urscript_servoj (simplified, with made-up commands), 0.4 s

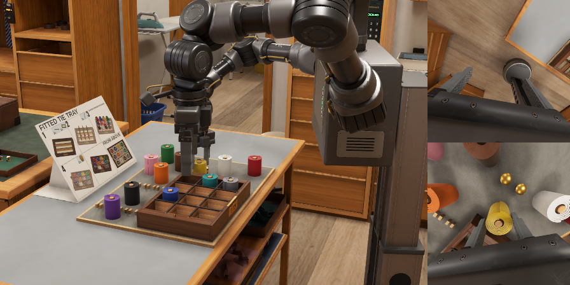R joints 90 49 -120 92 -60 -1 3, 507 -413 82, 1 0 -100, -77 -64 -1, 54. L joints -22 136 22 103 -71 39 128, 449 473 444, 0 0 -100, 0 -100 0, 110. Torso joints 876. Base. Camera 328 1629 894, 6 -94 -34, -100 -6 0
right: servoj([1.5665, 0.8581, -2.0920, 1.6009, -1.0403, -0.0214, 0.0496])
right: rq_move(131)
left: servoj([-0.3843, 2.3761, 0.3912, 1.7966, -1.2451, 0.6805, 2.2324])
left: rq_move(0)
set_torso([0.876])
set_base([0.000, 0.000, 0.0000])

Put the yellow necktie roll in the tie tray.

right: servoj([1.7013, 0.8343, -2.0638, 1.6963, -1.1628, 0.0356, 0.1601])
right: rq_move(153)
left: servoj([-0.3903, 2.3762, 0.3899, 1.7909, -1.2427, 0.6797, 2.2289])
set_base([0.000, 0.000, -0.0005])
